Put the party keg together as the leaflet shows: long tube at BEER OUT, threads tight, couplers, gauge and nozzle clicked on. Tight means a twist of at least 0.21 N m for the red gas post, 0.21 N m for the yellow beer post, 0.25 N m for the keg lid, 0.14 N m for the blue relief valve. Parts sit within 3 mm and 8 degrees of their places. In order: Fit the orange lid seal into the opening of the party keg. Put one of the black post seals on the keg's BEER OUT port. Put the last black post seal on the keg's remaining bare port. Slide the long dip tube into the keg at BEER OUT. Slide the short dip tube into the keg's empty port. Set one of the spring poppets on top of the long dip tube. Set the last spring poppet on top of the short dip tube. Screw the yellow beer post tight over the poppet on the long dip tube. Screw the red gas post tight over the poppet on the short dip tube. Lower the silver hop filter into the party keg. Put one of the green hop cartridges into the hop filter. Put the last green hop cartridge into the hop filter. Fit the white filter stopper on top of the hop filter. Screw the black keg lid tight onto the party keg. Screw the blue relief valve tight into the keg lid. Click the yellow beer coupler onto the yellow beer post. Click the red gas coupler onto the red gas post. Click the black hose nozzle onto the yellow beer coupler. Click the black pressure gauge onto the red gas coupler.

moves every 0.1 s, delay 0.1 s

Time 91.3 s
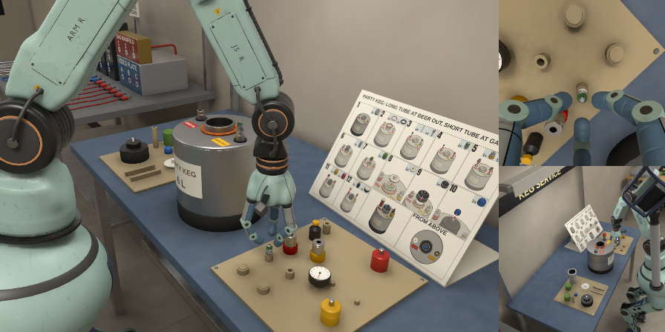C526 R511625427501600501428500569025t500479646i518510646m482511647e463490428

R500513501
R500512501
R500509500
hold
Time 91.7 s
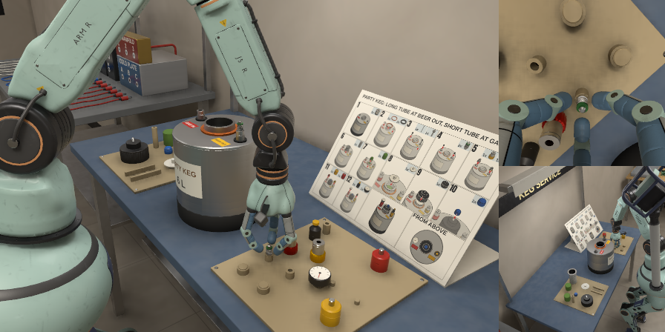C526 R511630427500600501428500569025t500479646i518510646m482511647e467493429

hold
hold
hold
Rt500506501i495497501m505497501
hold
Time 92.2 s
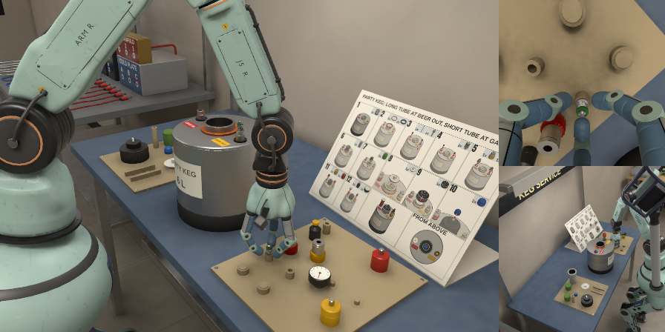C526 R511631427501600501428500569025t500480646i518510646m482510647e467493429

Rt500507500m505497500
Rt500505499i495497499m505497499
hold
Rt500501500
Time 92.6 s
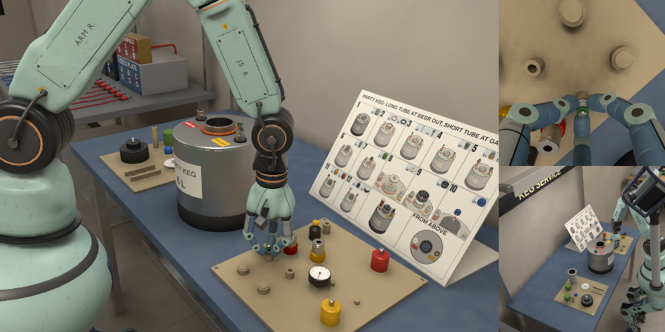C526 R511631427501600501428500569011t500487647i512507647m488507647e467493429

Rt500501500i497498499m503498499
Rt500502500i496497498m505497498
Rt500503500i494496498m506496498
Rt500504499i493496497m507496496
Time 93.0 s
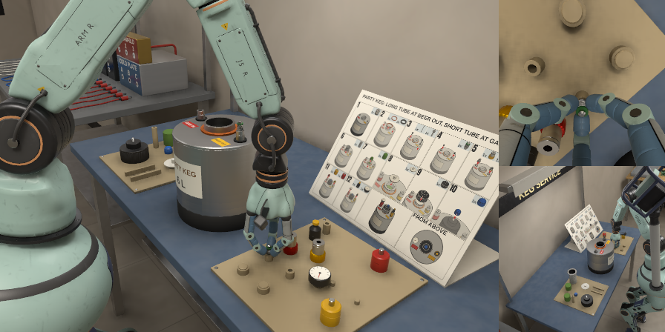C526 R511631427501600501428500569010t500487647i511506647m489506647e467493429

Rt500505498i492496497m508496496
Rt500505497i492496496m508497496
R500500500
R500495500
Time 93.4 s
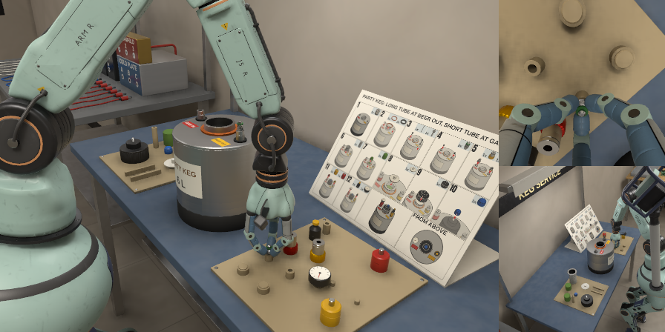C526 R511631427501600501428500569008t500488647i511506647m489506647e467493429

R500488500
R499477501
R499466502
R498456504
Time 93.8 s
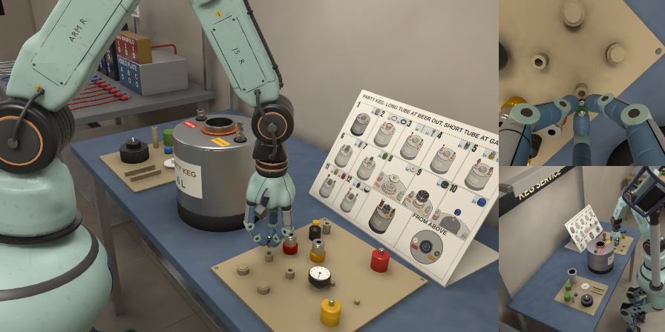C526 R511624428501600501428500569008t500488647i511506647m489506647e463490428

R496451507500502500500
R494448511500504500500
R492450515500506501500
R490452519500509501500
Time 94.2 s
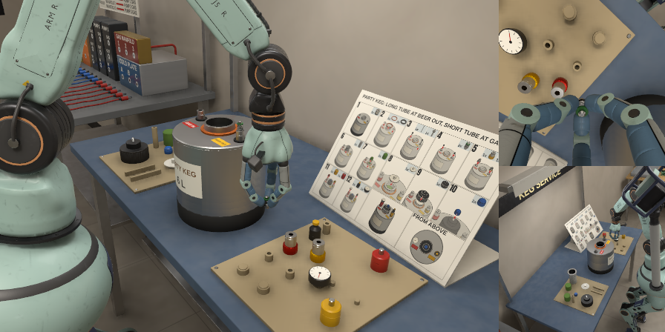C526 R509602431502600501431501572008t500488647i511506647m489506647e447481428

R488454523500510501500
R486458527500511501500
R484460531500513501500
R482465534501514501500
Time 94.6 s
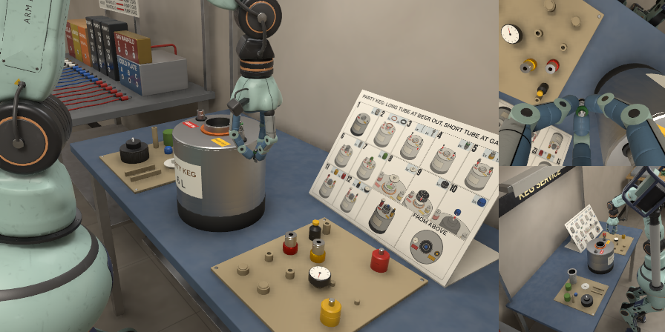C526 R503582442501600500443501582008t500488647i511506647m489506647e431475427

R480468538501514501500
R478472541501514501500
R478476542500514501500
R477481543500514501500
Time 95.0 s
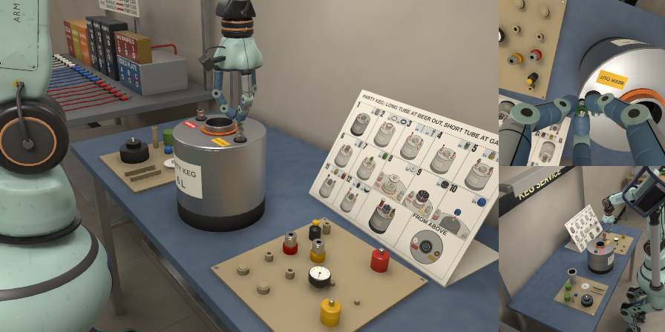C526 R493568458502600500462500593008t500488647i511506647m489506647e420473425

R476486546501513501500
R474490547501512501500
R474495547501510501500
R475502547501508501500
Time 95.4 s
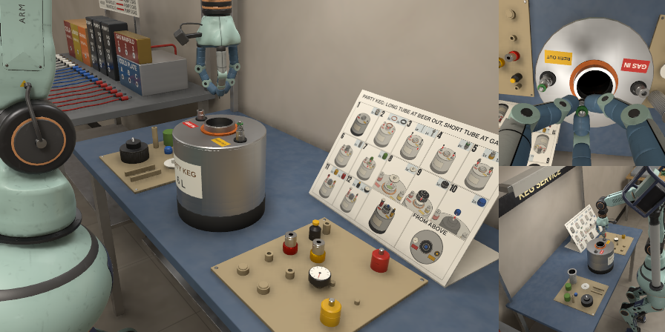C526 R482562478502600500480501598008t500488647i511506647m489506647e419472423

R475508547501507501500
R479516539501504501500
R484523529501502501500
R491523516
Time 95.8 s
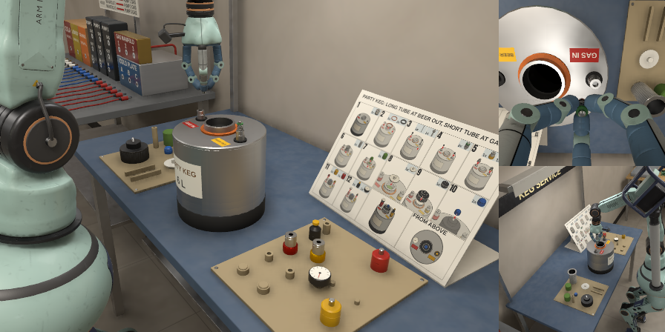C526 R472567496501600500488500599008t500488647i511506647m489506647e424474428

R497518506
R500509501501500500500
hold
R499501500
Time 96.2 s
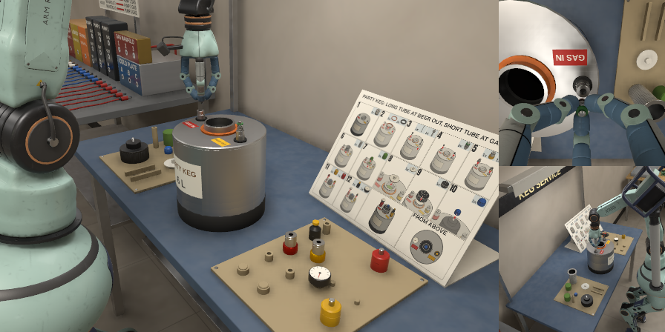C526 R471573499501600501489500599008t500488647i511506647m489506647e427475432

hold
hold
hold
R499504500
R498507500
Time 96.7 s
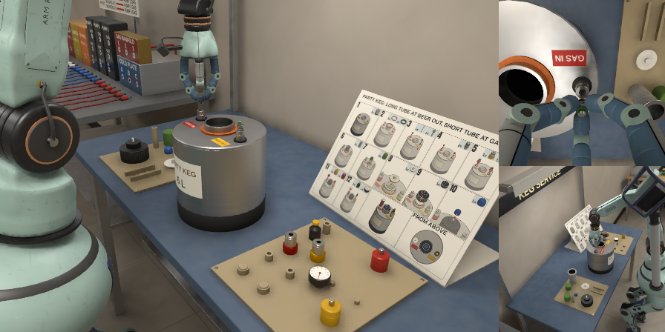C526 R471573499501600501489499599008t500488647i511506647m489506647e426475432

R498509500
R499509500
R500508499
R500506500
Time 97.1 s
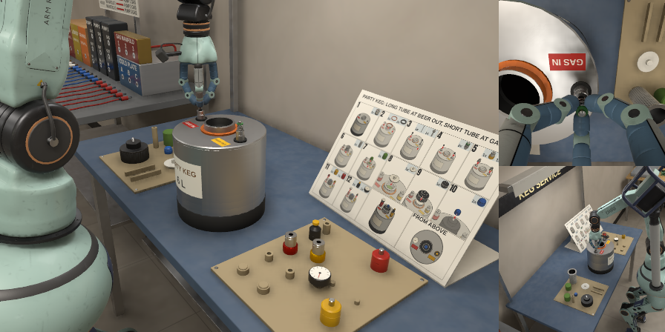C526 R470577499501600501489499599008t500488647i511506647m489506647e427475433

R500503500
R500501500
hold
hold
Rt500501500i500500499m501500500
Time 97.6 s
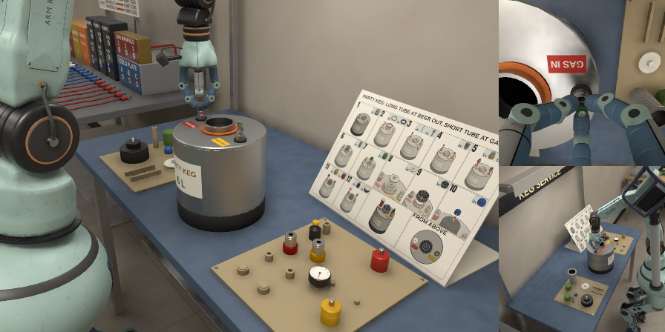C526 R470578498501600501489499599008t500488647i511506647m489506647e427475434

R500499500t500499500i499500500m501500500
Rt500498500i502501500m498501500
R500498500t500496500i503502500m497502500
R500498500t500490499i509505499m491505499
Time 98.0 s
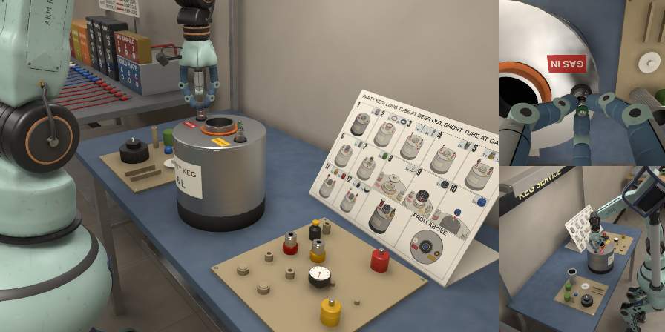C526 R470578498501600501489499599011t500486647i512507648m488506648e427475434

R500497500t500485499i514508499m486508499
R500493500i511507500
R501488499t500493500m493504500
R504483496
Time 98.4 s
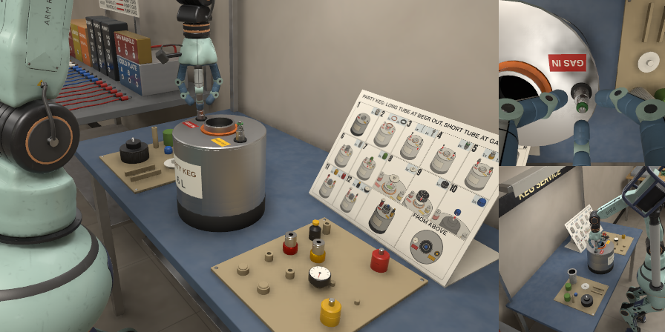C526 R470576498501600501489499599038t500473646i523513647m477513646e427475433

R509481491
R519481480
R528484470500499500500
R533488464500498500500
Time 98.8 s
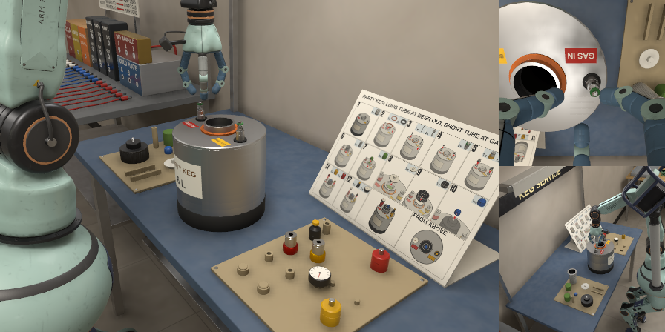C526 R475568494501600501489499599043t500470647i525515647m475514647e425474429

R534492463500496500500
R535496462499494500500
R536500461499493499500
R536504462499492499500
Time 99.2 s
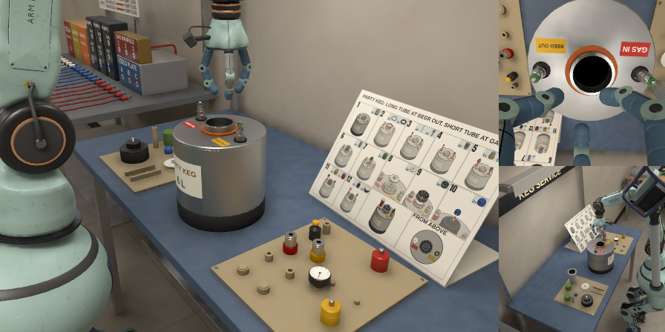C526 R490564478500600502483498599043t500470647i525515647m475514647e424474427

R536506463499491499500
R536509462499490499500
R535513462500489499500
R534517463500488499500
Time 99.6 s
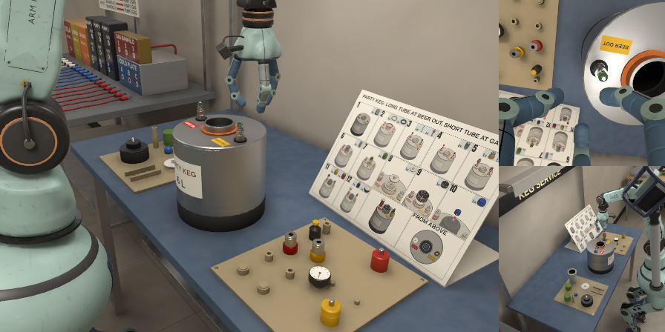C526 R506567461500600501470499595043t500470647i525515647m475514647e430475429

R533521464499488499500
R532525466499489499500
R530530468499489499500
R527535470499489499500
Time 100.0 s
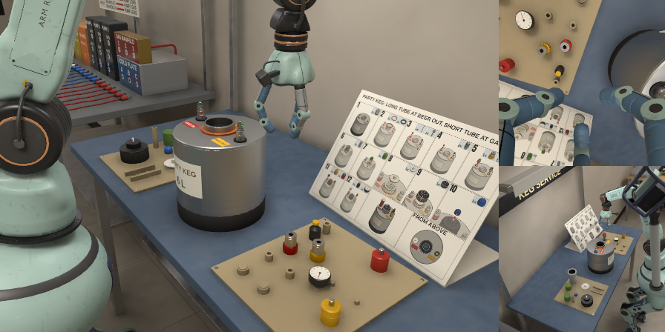C526 R520575446500600502454499589043t500470647i525515647m475514647e441479429

R524538473499490499500
R521542478499491499500
R518547481500491499500
R514549485500493500500
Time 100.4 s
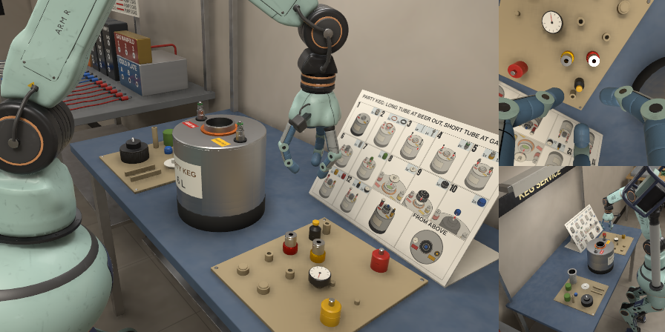C526 R531591434500600501441499581043t500470647i525515647m475514647e456485428

R510551489500495500500
R506550493499496499500
R503545496
R501532499
